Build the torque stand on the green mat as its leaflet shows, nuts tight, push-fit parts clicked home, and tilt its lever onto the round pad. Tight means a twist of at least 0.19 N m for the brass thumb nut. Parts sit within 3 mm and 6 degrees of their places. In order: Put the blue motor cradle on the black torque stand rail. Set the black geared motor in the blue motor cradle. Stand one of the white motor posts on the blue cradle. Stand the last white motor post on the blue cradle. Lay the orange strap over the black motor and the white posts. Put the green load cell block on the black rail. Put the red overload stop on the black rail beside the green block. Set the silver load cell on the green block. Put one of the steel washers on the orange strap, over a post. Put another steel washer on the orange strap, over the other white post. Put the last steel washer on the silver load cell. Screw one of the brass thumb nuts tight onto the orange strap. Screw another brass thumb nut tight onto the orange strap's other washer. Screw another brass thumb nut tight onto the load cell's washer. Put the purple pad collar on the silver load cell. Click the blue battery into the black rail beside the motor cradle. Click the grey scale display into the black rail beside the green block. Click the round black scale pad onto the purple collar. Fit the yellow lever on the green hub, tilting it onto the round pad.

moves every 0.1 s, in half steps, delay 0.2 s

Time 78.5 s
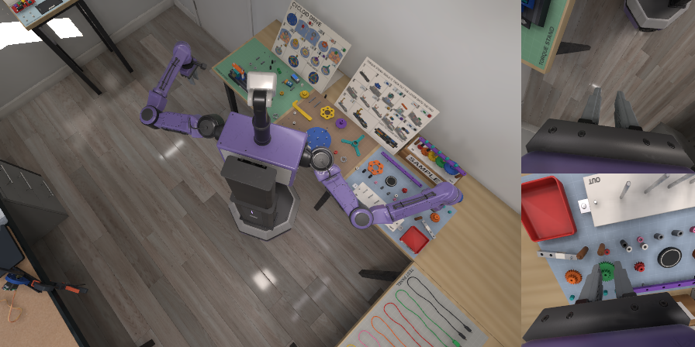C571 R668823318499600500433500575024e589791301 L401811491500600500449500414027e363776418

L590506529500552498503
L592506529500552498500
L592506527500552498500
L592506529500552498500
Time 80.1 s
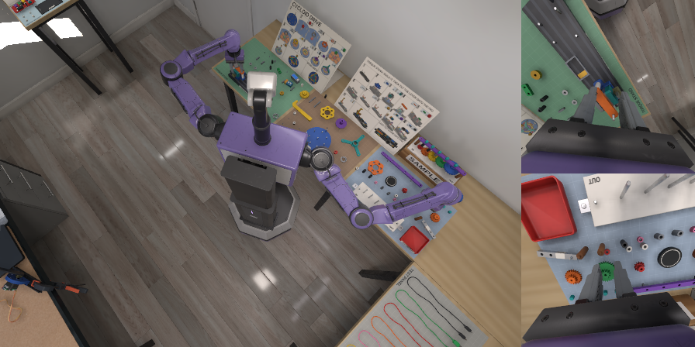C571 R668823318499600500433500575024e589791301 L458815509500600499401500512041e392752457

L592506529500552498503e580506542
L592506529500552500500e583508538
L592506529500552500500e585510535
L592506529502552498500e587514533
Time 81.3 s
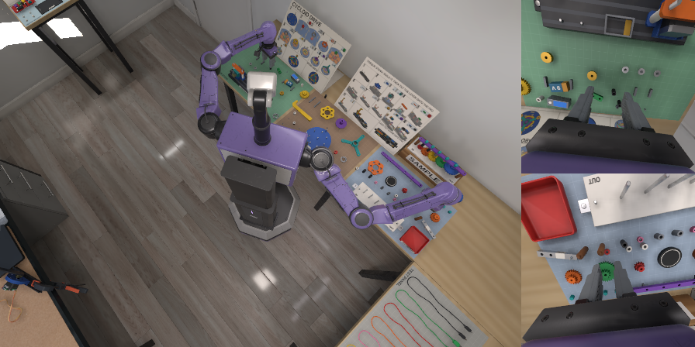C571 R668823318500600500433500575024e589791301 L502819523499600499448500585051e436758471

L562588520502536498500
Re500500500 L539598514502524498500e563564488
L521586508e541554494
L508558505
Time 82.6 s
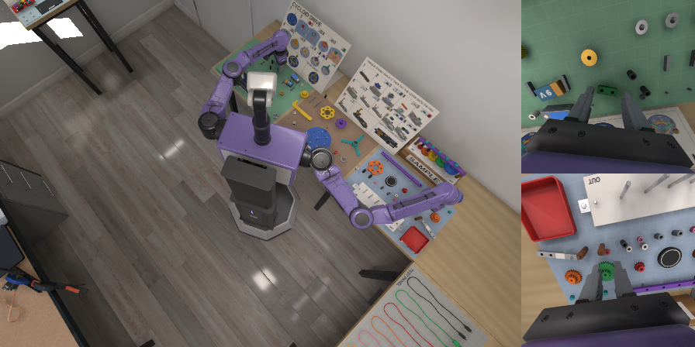C571 R668823318499600500433500575024e589791301 L513837527500600500466500594051e453770468

L500526498
L500528498
L500522498
L500516498
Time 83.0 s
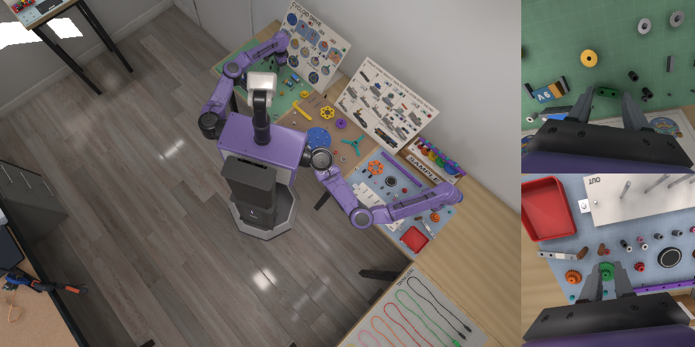C571 R668823318499600500433500575024e589791301 L513839526500600500466500594051e454772468

L500508500
hold
hold
L500500500500500500477
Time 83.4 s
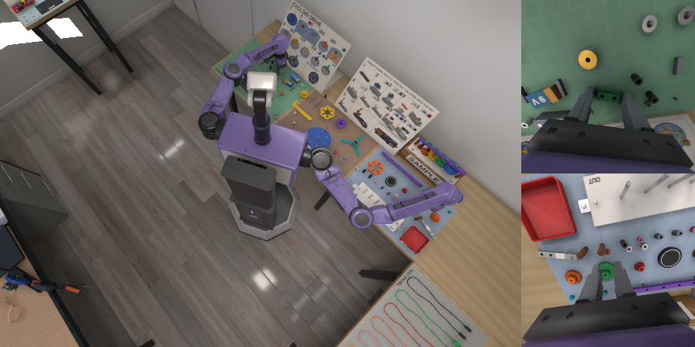C571 R668823318499600500433500575024e589791301 L513842526500600500466500594051e454773468

hold
hold
hold
L500496500
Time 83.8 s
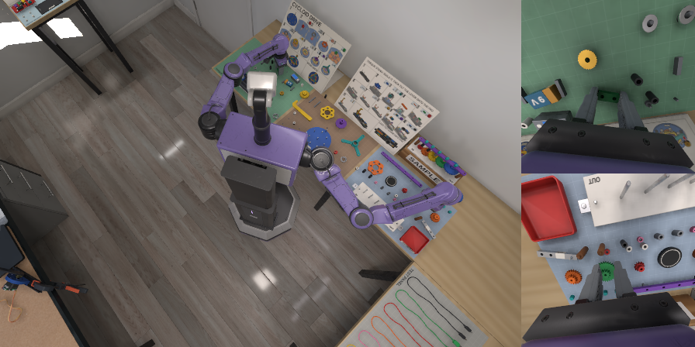C571 R668823318499600500433500575024e589791301 L513842526500600500466500594037e454773468

L498480500
L495460493
L481442470500494500500e434462518
L466434438500488500500
L449442406500480500500
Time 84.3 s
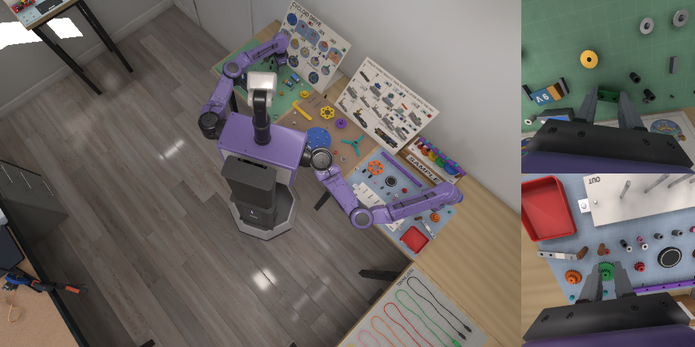C571 R668823318499600500433500575024e589791301 L512837525500600500465500594037e451770469

L435454385498476500500
L430468372496474502500e370452495
L427474368496472502500e379456486
L427478366496472502500e391466481
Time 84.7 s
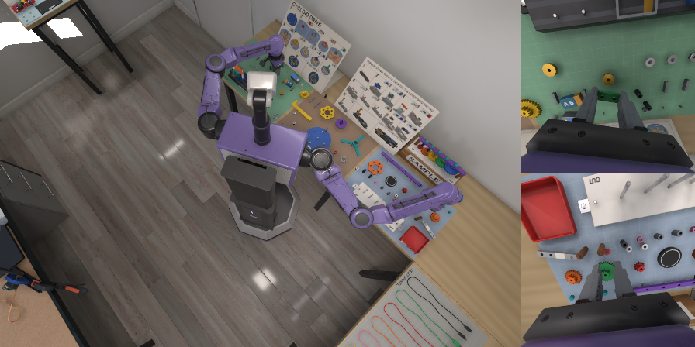C571 R668823318499600500433500575024e589791301 L504829510501600502455499589037e430760471

L429478368496472502500e396464474
L429482368496474502500e406470471
L432486373496474502500e413472467
L442496394498478502500e432484473
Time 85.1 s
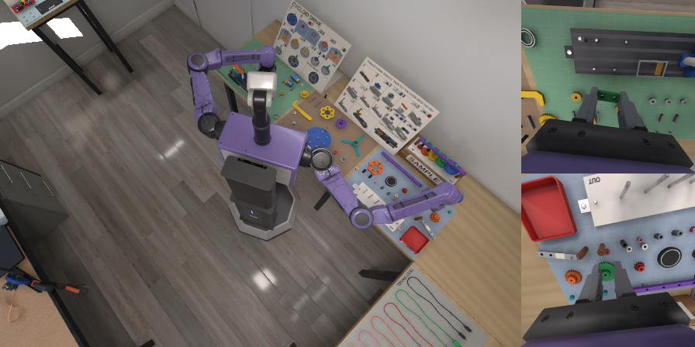C571 R668823318499600500433499575024e589791301 L493826489501600501442499582037e413755467

L458506419498484502500
L475510451498490502500
hold
L495504491
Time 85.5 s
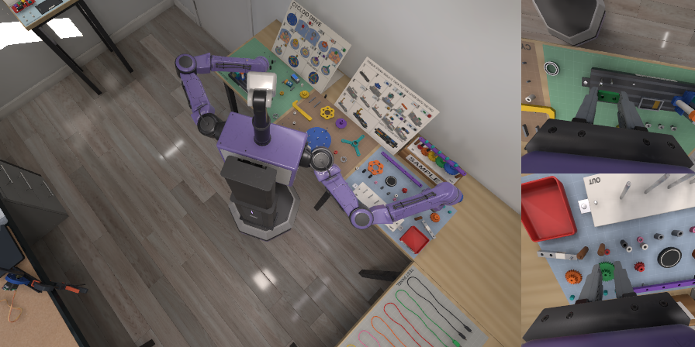C571 R668823318499600500433500575024e589791301 L485826475500600500434500575037e404753464

hold
hold
hold
hold
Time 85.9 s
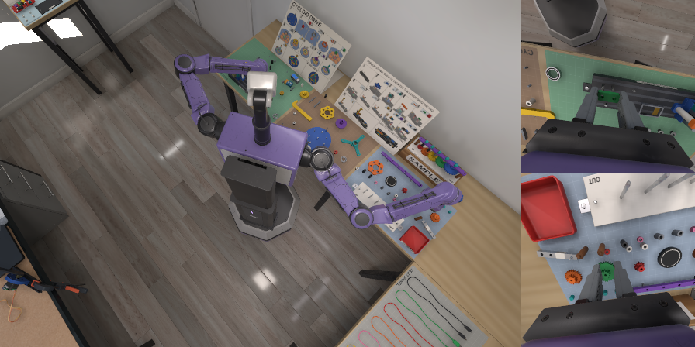C571 R668823318499600500433500575024e589791301 L485826474500600500434500575037e403753464

hold
L500502500
L502506500
L502508500
L502510500
L500510500
L498510500
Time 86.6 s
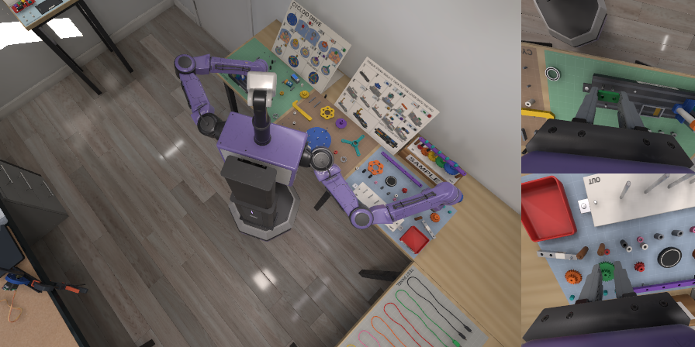C571 R668823318499600500433500575024e589791301 L485827474500600500434500575037e404753464

L498510500
L498512500
L500514500
L500514500
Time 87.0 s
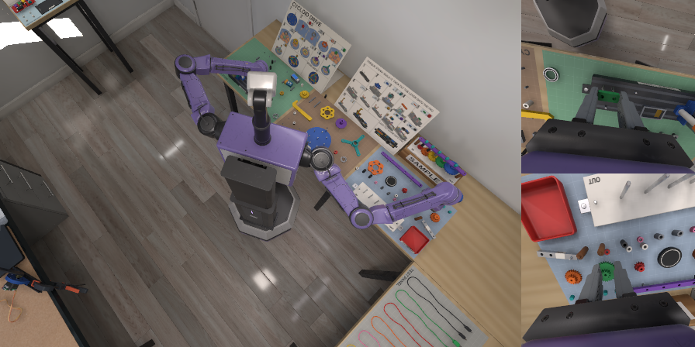C571 R668823318499600500433500575024e589791301 L485829474500600500434500575037e404754464

L500514500
L500512500
L500510500
L500508500
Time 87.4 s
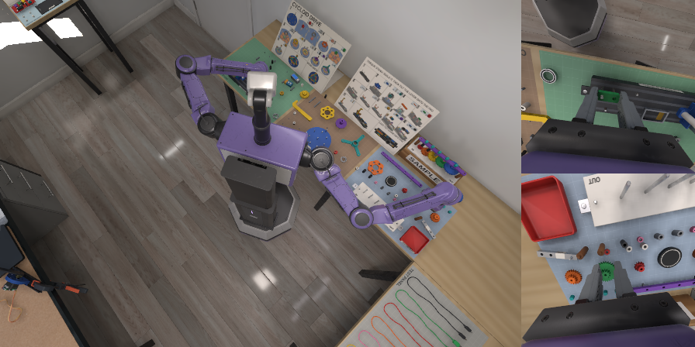C571 R668823318499600500433500575024e589791301 L485831474500600500434500575037e404755464

L500508500
L500508500
L500508500
L500508500
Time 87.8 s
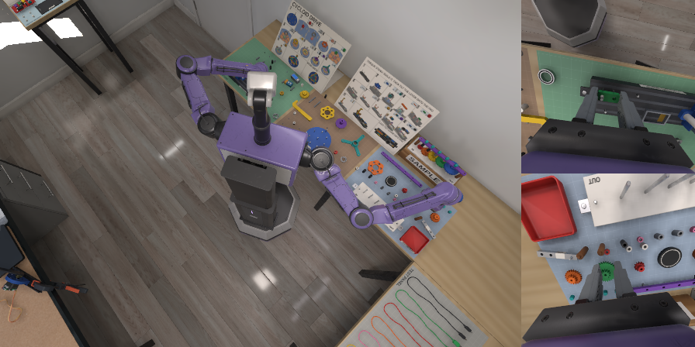C571 R668823318499600500433500575024e589791301 L485832474500600500434500575037e405755465

L500506500
hold
hold
hold
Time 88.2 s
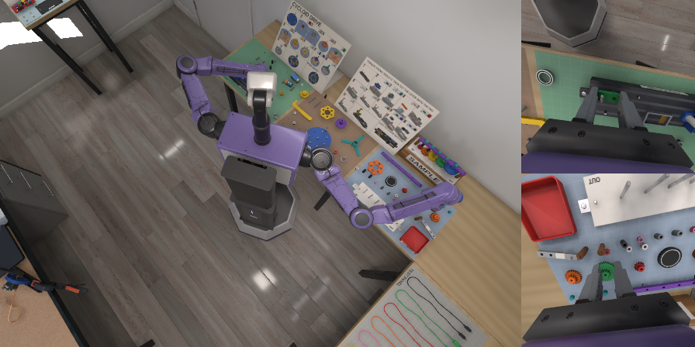C571 R668823318499600500433500575024e589791301 L485833474500600500434500575037e405755465

hold
R500504498
R500508498500500498500
R500512498
R500514500e498516504
R500514500e498514504
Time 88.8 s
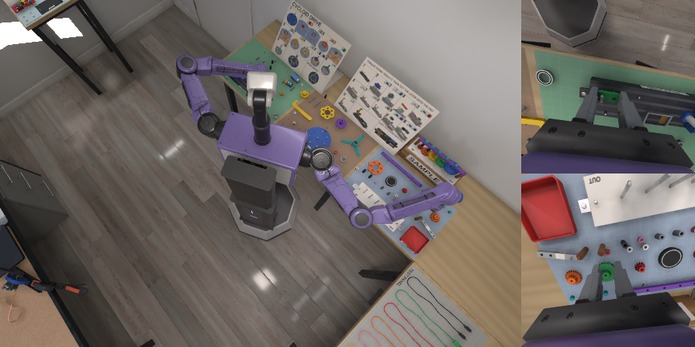C571 R668824318500600500433500575024e588792301 L485833474500600500434500575037e405755465

R498514500e500514504
R498514500
R500514500
R500514500
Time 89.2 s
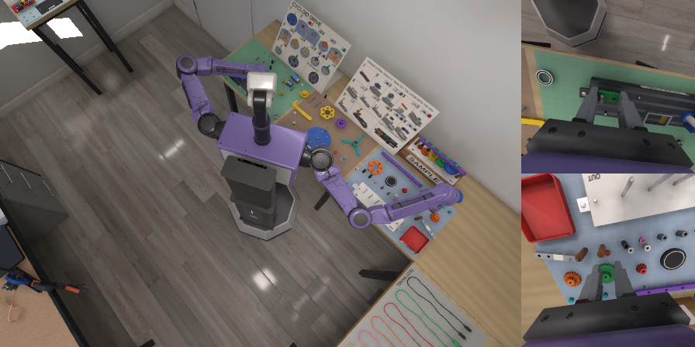C571 R668827318500600500433500575024e588794302 L485833474500600500434500575037e405756465

R500514500
R500516500
R500516500
R500514500
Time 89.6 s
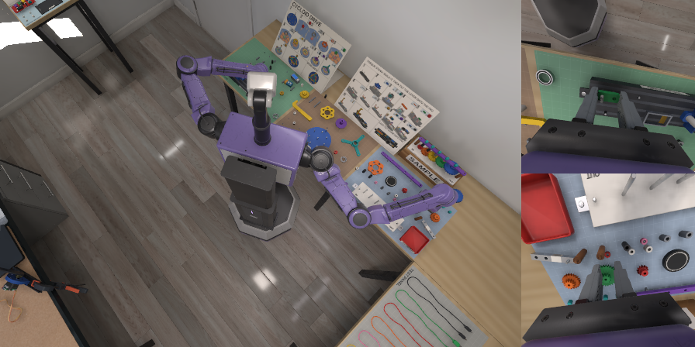C571 R668829318500600500433500575024e588795302 L485833474500600500434500575037e405756465

R500514500
R500514500
R500514500
R500514500
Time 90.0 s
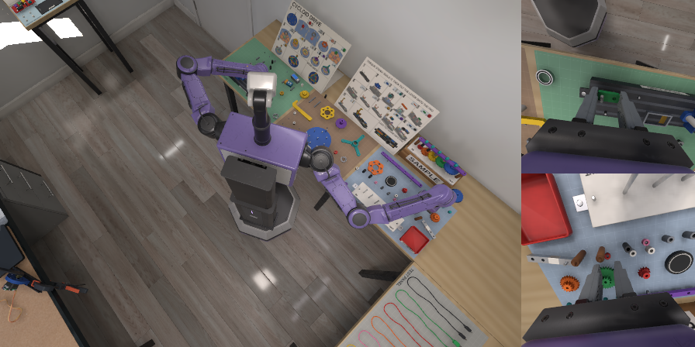C571 R668832318500600500433500575024e588796303 L485833474500600500434500575037e405756465

R498514500
R498514500
R500514500
R500514500e499514508
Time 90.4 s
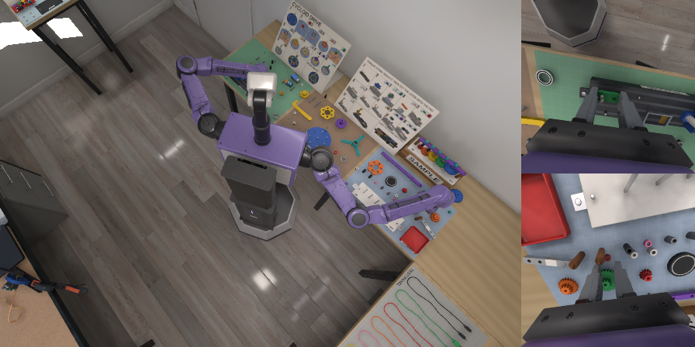C571 R668834318500600500433500575024e587797303 L485833474500600500434500575037e405756465

R500514500
R500516500
R500516500
R500516500
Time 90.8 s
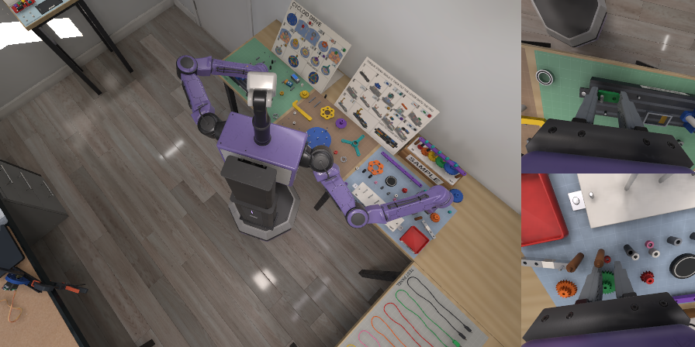C571 R668836318500600500433500575024e587799304 L485833474500600500434500575037e405756465

R500514500
R500514500
R500514500
R500514500
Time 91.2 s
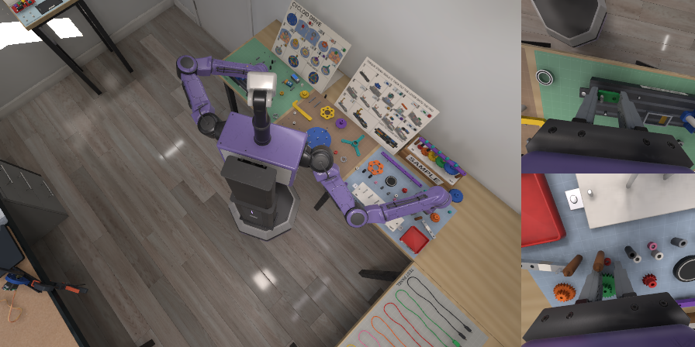C571 R668839318500600500433500575024e587800304 L485833474500600500434500575037e405756465

R498514500
R498514500
R500514500
hold
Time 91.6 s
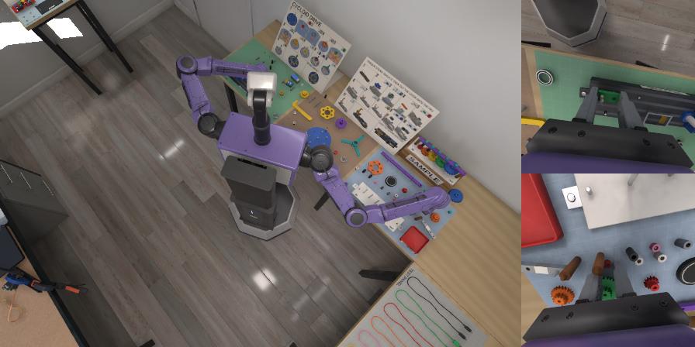C571 R668841318500600500433500575024e586801305 L485833474500600500434500575037e405756465

hold
hold
hold
R498500500500500500483
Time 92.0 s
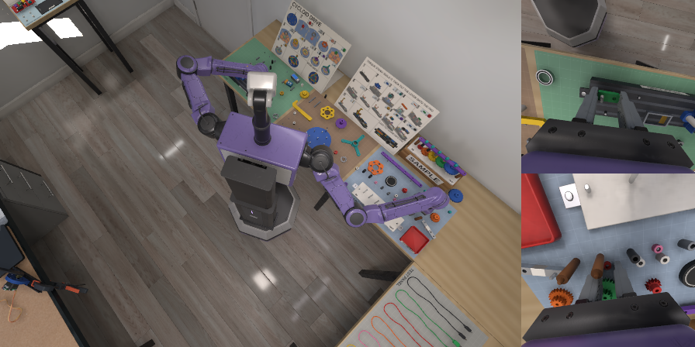C571 R668842318500600500433500575024e586802305 L485833474500600500434500575037e405756465

hold
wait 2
R500496500
R500480500
R500462500e507486495
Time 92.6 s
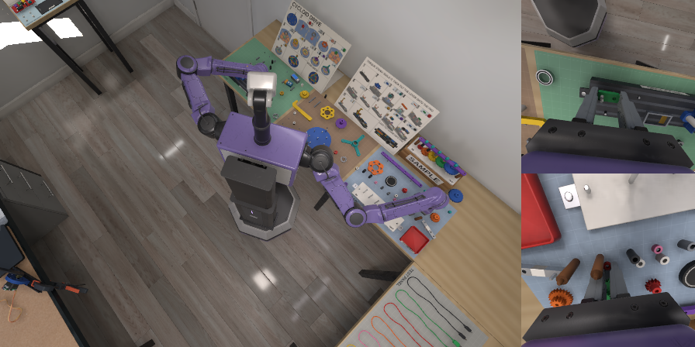C571 R668842318500600500433500575013e586802305 L485833474500600500434500575037e405756465

R500440500e511474491
R500428500e513466489
R500424500e513460487
R500434500e511462489
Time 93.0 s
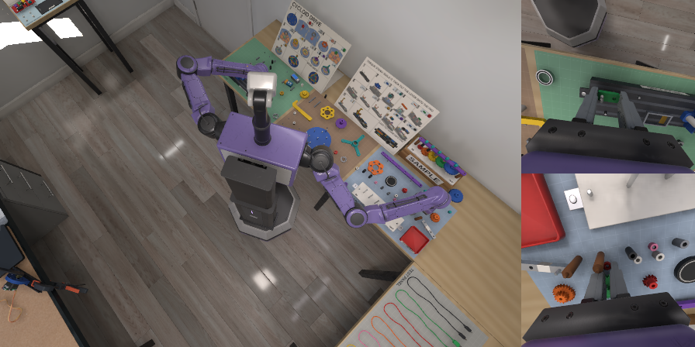C571 R668836318500600500433500575013e587798303 L485833474500600500434500575037e405756465

R500454500
hold
hold
hold
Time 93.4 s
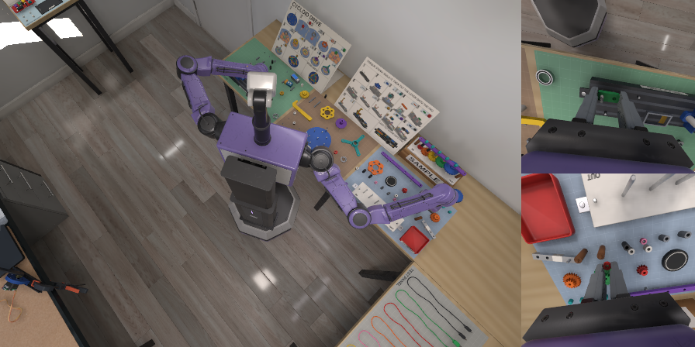C571 R668826318500600500433500575013e588794302 L485833474500600500434500575037e405756465

hold
R500478500 L500510500
R500452502 L500520500
R500414504 L498522500
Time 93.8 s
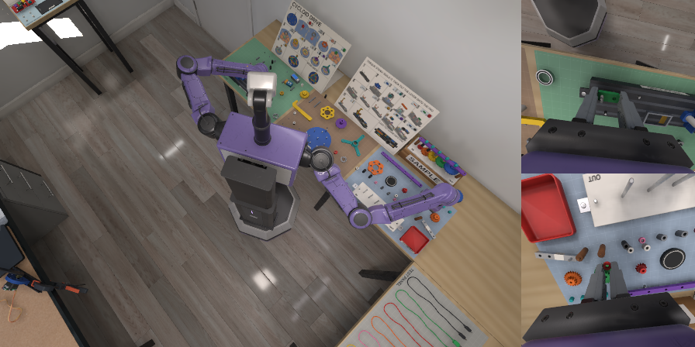C571 R668824318500600500433500575013e588793302 L485834474500600500434500575037e405756465

R499384506 L498518500500500500510
R499364510e516386483 L498512500500500500508
R498354518e515370489 L500506500e500500500
R499352530e514364497 Le500506500
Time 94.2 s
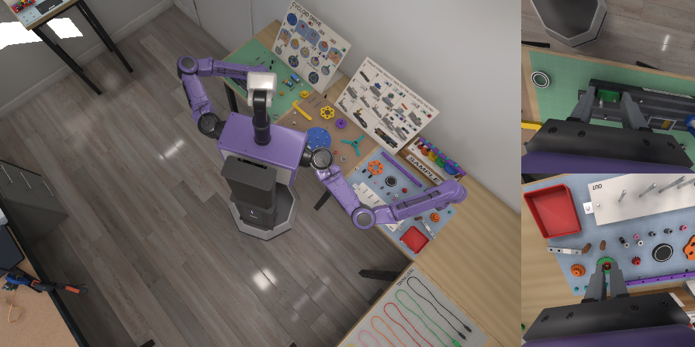C571 R668806319500600500433500575013e590781299 L485837474500600500434500575045e405757465

R499356546e513368511
R501376574e523388526
R500404600e529414535 L500498502
R499444627e534446540 L500482500
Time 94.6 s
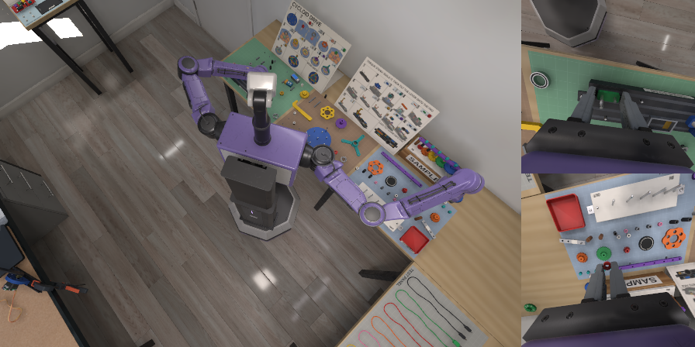C571 R668784326500600500433500575013e593760300 L485837474500600500434500575045e405757465

R500478643e542470544 L500458500
R499500651e547486549 L496424502
R499508653e553494556 L487396507
R497510652 L458394518
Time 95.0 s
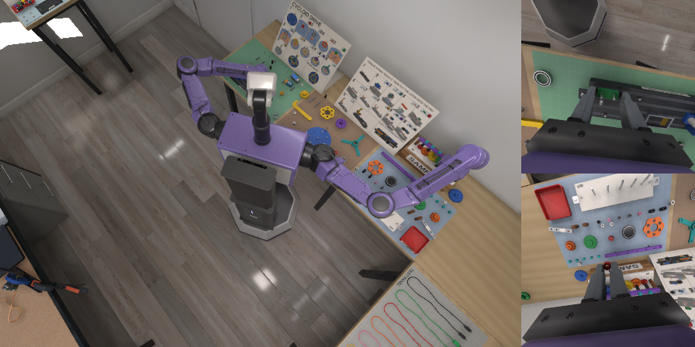C571 R668780348500600500433500575013e599753307 L484830474500600500434500575045e404755464

R497512654e559512570 L426410533
R497512654e562520581 L397440546
R496512656e563530591 L378466554
R493512654e562544601 L368486557
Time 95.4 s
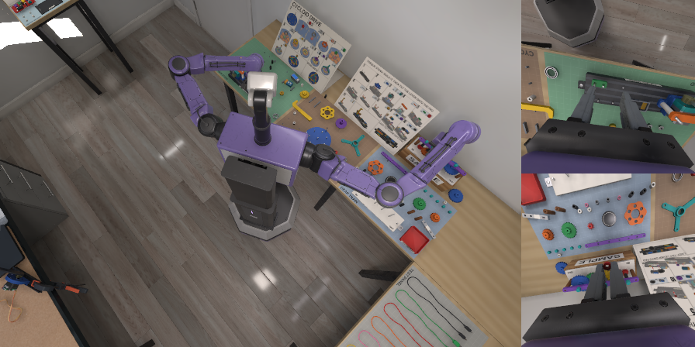C571 R668782373500600500433500575013e608754318 L473816479500600500434500575045e395751458

R489514654e561558613 L365496559
R481514653 L363500559
R475512652e540558625 L363500561
R463510651 L363502559
